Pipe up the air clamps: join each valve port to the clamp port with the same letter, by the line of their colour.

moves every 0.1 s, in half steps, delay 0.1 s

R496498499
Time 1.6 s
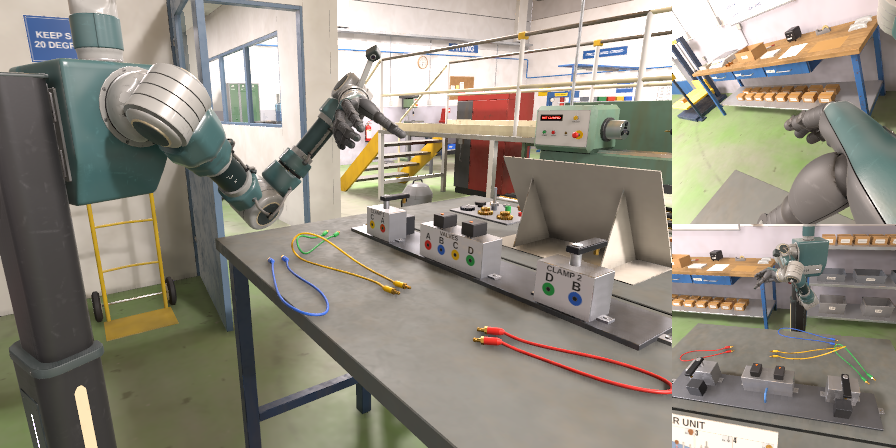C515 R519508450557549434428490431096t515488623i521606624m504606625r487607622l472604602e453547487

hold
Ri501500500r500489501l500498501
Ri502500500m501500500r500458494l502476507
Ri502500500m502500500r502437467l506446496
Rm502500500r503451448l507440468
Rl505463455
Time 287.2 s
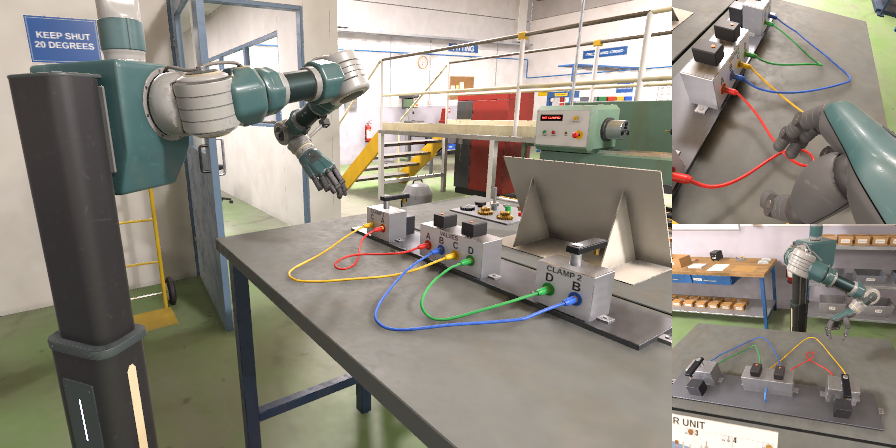C515 R501555555540590517541500409040t515519624i524574625m507575625r490540566l479539559e503481505

hold
hold
hold
hold
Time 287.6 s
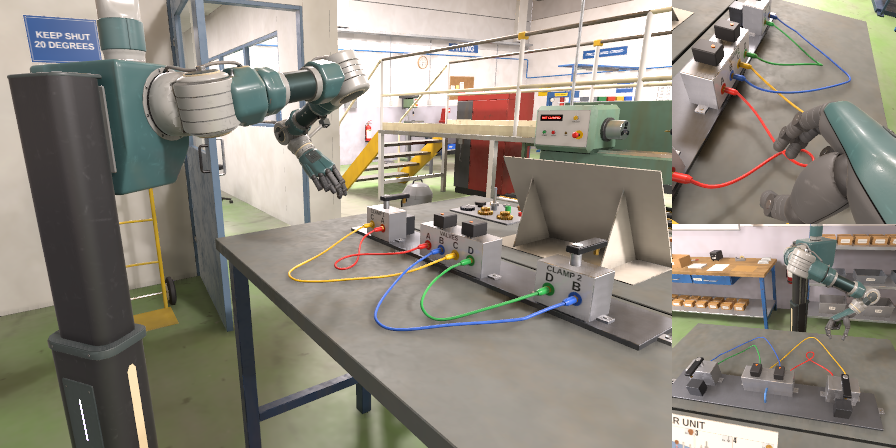C515 R501555555540590517541500409040t515519624i524574625m507575625r490540566l479539559e503481505

hold
hold
hold
hold
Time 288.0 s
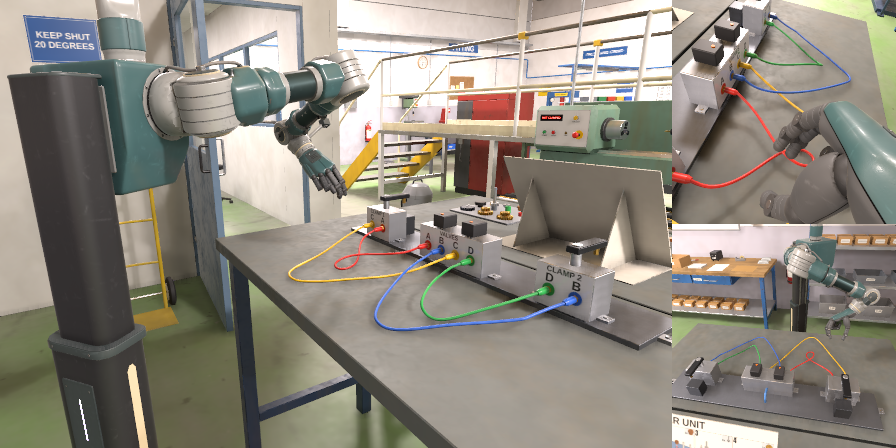C515 R501555555540590517541500409040t515519624i524574625m507575625r490540566l479539559e503481505

done
